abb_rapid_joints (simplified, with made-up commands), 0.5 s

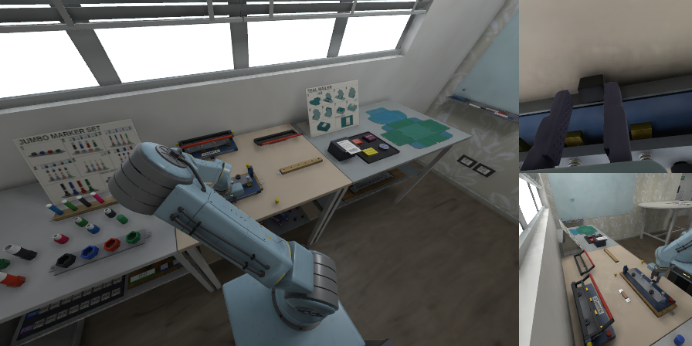R joints -54 47 -53 122 -107 -50 154, 468 112 33, 0 0 -100, 0 100 0, 30. Torso joints 530. Head -23 46. Camera 14 153 669, 64 -28 -72, -40 -92 0
MoveAbsJ [-54.4,47.2,-53.2,122.4,-107.2,-49.6,153.6], v10, fine, tool0;
g_MoveTo 30.4;
Set_torso [530.3];
Set_head [-23.4,45.8];

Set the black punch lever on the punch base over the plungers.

MoveAbsJ [-54.1,42.6,-61.3,117.1,-118.5,-56.9,153.9], v200, fine, tool0;
g_MoveTo 22.4;
Set_head [-23.4,45.9];
